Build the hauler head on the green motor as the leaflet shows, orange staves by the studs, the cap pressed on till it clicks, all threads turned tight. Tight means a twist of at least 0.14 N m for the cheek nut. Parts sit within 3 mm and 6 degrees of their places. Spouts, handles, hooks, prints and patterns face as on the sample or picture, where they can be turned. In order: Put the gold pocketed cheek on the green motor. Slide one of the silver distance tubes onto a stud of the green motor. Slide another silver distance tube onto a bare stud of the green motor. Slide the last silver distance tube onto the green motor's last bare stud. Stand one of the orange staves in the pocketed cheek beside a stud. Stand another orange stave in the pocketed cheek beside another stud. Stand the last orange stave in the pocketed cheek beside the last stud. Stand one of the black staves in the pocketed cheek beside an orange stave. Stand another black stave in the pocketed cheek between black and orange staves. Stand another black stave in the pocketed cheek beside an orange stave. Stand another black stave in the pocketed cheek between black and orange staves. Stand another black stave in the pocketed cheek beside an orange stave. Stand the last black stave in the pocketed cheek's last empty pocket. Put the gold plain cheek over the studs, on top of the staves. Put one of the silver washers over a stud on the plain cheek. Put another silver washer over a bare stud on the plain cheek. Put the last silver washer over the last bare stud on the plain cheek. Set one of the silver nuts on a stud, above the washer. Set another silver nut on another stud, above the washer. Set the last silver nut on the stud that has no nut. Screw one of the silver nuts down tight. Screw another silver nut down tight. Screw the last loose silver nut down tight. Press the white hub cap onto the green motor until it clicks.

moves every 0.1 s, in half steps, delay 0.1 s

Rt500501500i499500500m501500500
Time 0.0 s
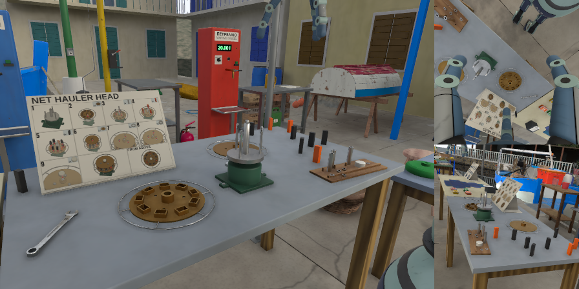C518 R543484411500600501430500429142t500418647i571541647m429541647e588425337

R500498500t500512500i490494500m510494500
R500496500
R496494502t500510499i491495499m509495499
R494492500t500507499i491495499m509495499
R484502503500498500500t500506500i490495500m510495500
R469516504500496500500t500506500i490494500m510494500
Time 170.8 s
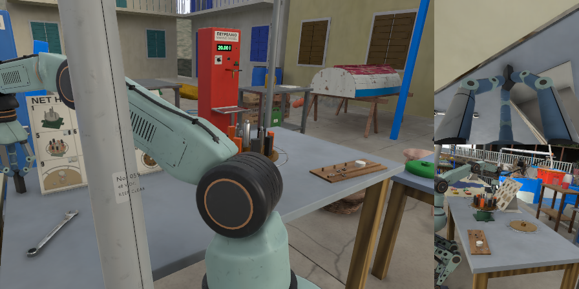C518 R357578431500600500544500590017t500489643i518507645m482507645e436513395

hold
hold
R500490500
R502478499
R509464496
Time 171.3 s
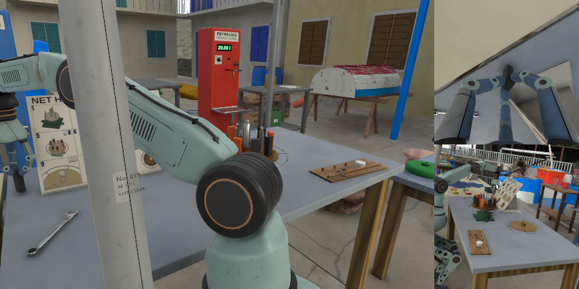C518 R357577431500600500544500590017t500489643i518507645m482507645e436513395

R520448490
R531426485
R535410481
R532420484
R523444488
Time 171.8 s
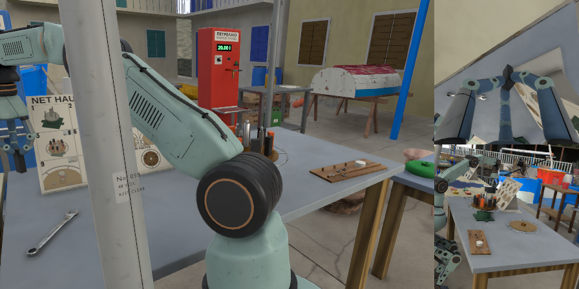C518 R364558427499600500544500590017t500489643i518507645m482507645e442500393

R511472495
R504492498
hold
hold
B500499500
B499496500
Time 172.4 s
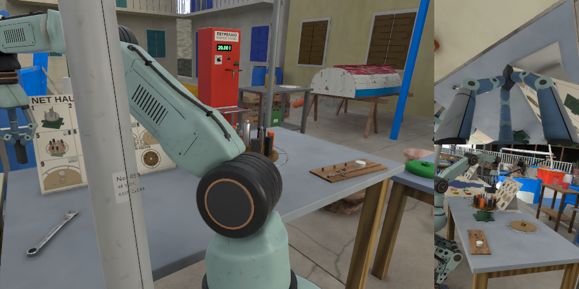C518 R366553426500600500544500590017t500489643i518507645m482507645e445496391

B497491500
B495486500
B494482500
Rm511499495 B493479500
B492475500
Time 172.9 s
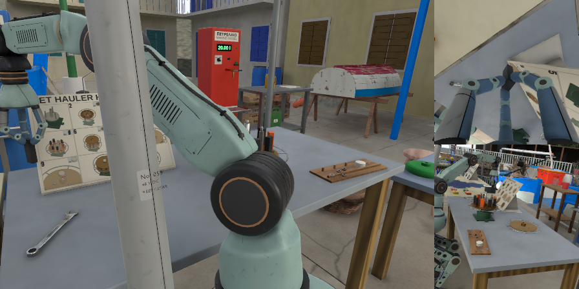C518 R373553428500600500544500590017t500489643i518507645m482507645e451496393

B491472500
Rm511498496 B489469500
B489467500
B488465499
B488464499
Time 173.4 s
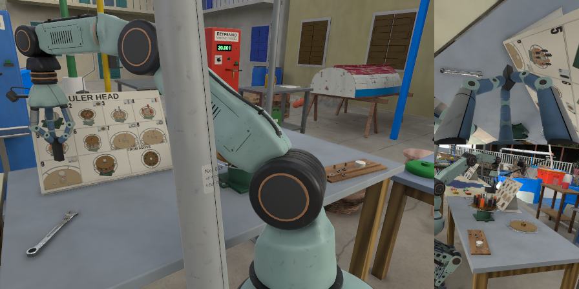C518 R390553433500600500544500590017t500489643i518507645m482507645e467496398

B488463500
B488463500
B488463500
B488464500
B489466500
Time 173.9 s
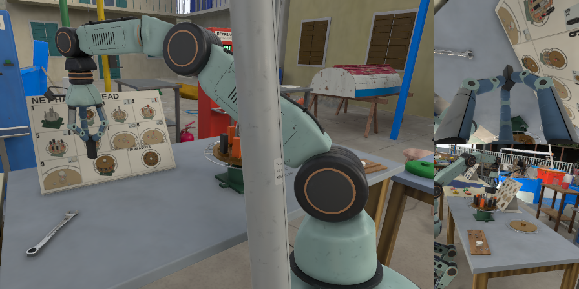C518 R411553440500600500544500590017t500489643i518507645m482507645e488496404

Ri489498495 B490469500
B491472500
B491474500
B492477500
B494481500
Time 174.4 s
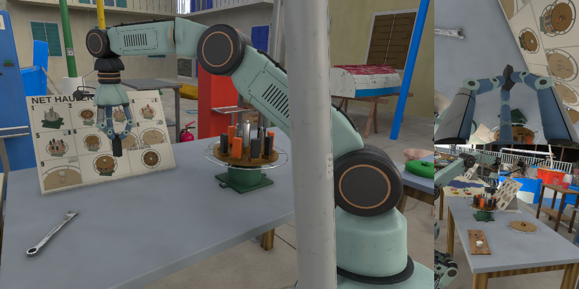C518 R427553444500600500544500590017t500489643i518507645m482507645e505496409

B495486500
B496490500
Ri489499496 B498494500
hold
hold
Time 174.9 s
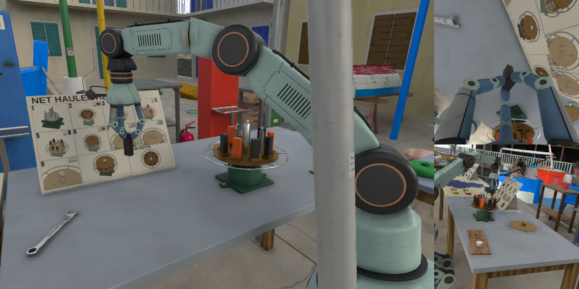C518 R434553446500600500544500590017t500489643i518507645m482507645e512496411

hold
hold
hold
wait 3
R500502500e500494500
Re500486500
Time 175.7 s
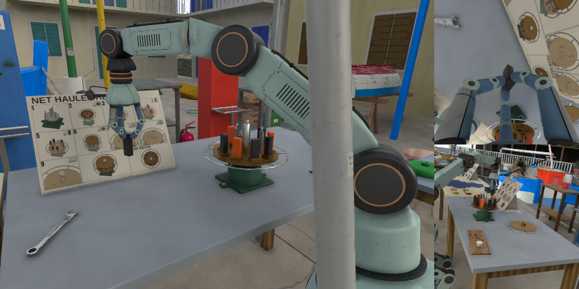C518 R433553446500600500544500590017t500489643i518507645m482507645e512496411

Re500480500
Re500478500
Re500474500
Re500470500
Re500468500
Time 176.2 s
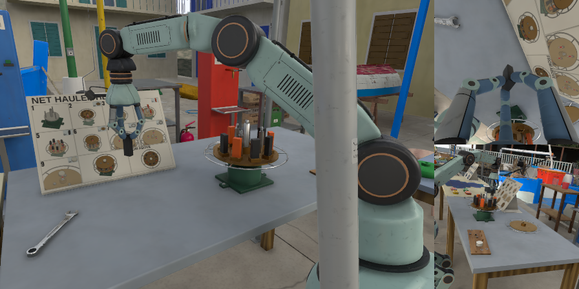C518 R433553446500600500544500590017t500489643i518507645m482507645e512490411

Rm511499496e498466501
R502502499e499464503
Re499464503
Re497466503
Re495464504
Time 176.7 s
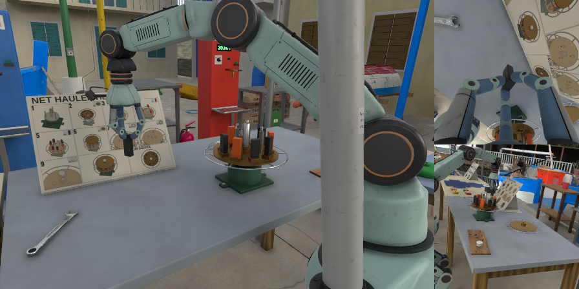C518 R433554446500600500544500590017t500489643i518507645m482507645e512481411

Re495464504
Re495464504
Re493464505
Re493464505
R500498500e493468505
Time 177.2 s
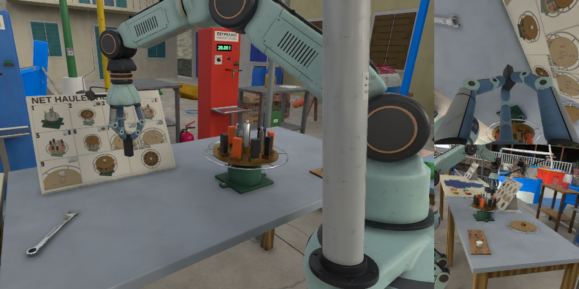C518 R433554446500600500544500590017t500489643i518507645m482507645e510471412

Re495474504
Re495478504
R500498500
Re498490501
hold
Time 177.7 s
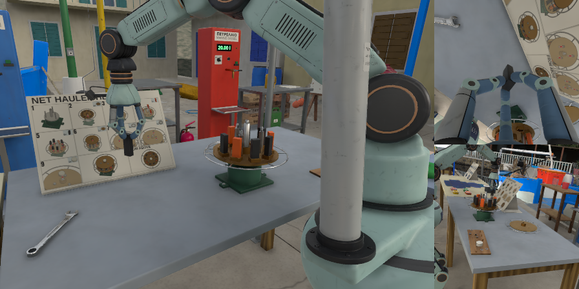C518 R433553446500600500544500590017t500489643i518507645m482507645e509465413

hold
hold
hold
R501486502500506500500
R503474501500510500500
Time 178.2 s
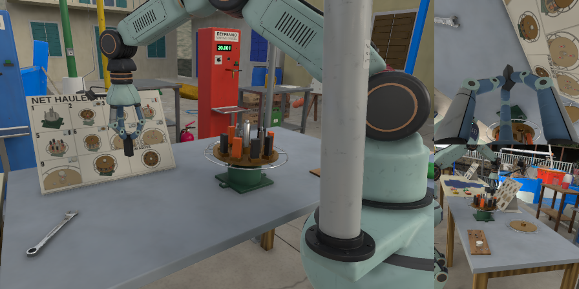C518 R433553446500600500544500590017t500489643i518507645m482507645e508464413

R510464502500516500500
R519458505500522500500
R540452512500528500500
R557454517500534500500
R571462520500538500500
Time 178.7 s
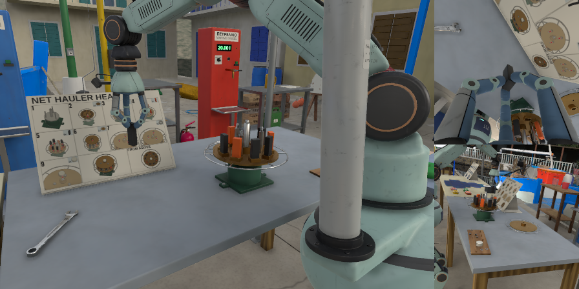C518 R438544447500600500559500581017t500489643i518507645m482507645e514457413

R578472521499538498500
R581480522499538498500
R581484522500538500500
R581486522500536500500
R581486522499538498500
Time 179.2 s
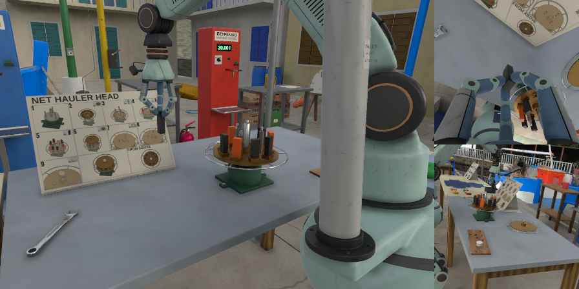C518 R459537453499600499584501554017t500489643i518507645m482507645e529444412

R581486522499538498500
R581488522499538498500
R583490522499538498500
R581492522501536497500
R581500522502536499500
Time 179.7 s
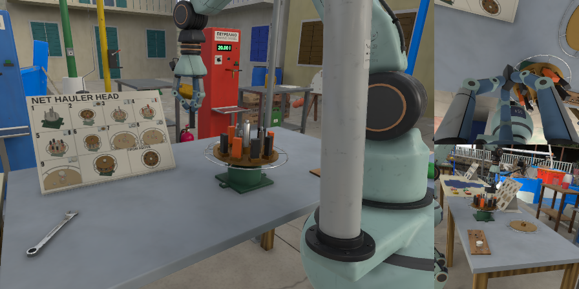C518 R482534460499600499598501521017t500489643i518507645m482507645e543436410

R578512521500538500500
R569526519499536498500
R555540516499532498500i489499496
R536546509501528497500
R519544505502522499500
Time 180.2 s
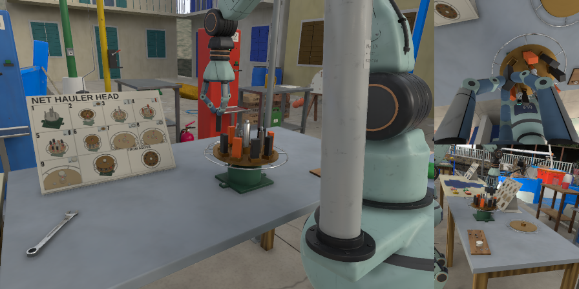C518 R502539465499600499599501487017t500489643i518507645m482507645e551433409

R507534501500516500500
R503522501500510500500
R500510500
R500504500500502500500
hold
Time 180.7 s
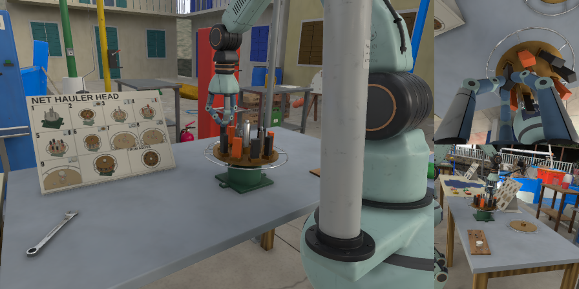C518 R504547466499600500596501473017t500489643i518507645m482507645e550434412

R500500500
hold
hold
R500500500
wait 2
R500502500
R498506501499500498500
R498508501
